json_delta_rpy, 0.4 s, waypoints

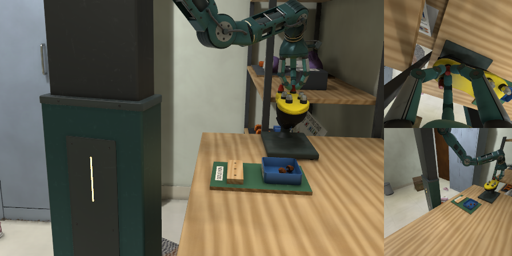R 486 -367 1013, 8 -7 -99, -99 -9 -7, 12, tips 0 -14 153, 12 7 153, -12 7 153. Base. Camera -880 -432 1207, 93 28 -25, 29 -96 1

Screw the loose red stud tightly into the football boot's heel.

{"arm": {"position": {"x": -0.4, "y": -0.2, "z": -1.2}, "rotation": {"roll": 0.6, "pitch": -0.5, "yaw": -7.9}, "grip": 0.00, "thumb": {"thumb_x": 0.0, "thumb_y": 20.0, "thumb_z": -11.2}, "index": {"index_x": -24.0, "index_y": -14.1, "index_z": -17.4}, "middle": {"middle_x": 24.4, "middle_y": -14.2, "middle_z": -17.6}}, "base": {"forward": 0.1, "left": 0.0, "turn_left": 0.0}}
